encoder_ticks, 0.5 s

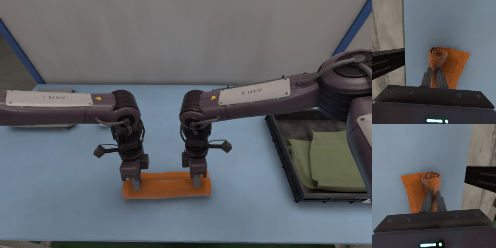R joints 97 11 -119 91 -67 25 75, 387 -33 64, -34 -2 -94, -94 -5 34, 11. L joints 96 35 -118 103 -72 18 68, 379 158 64, -33 -2 -94, 94 4 -33, 13. Torso joints 757. Base. Head 0 49. Camera 135 1 645, 66 0 -76, 0 -100 0
3153,2176,698,3086,1283,2335,2907,11,3144,2444,706,3216,1226,2251,2822,13,757,0,0,2048,2048,2603

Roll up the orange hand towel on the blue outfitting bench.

3126,2090,647,2899,1245,2478,2791,9,3134,2350,653,3043,1210,2389,2725,11,758,0,0,2048,2049,2603
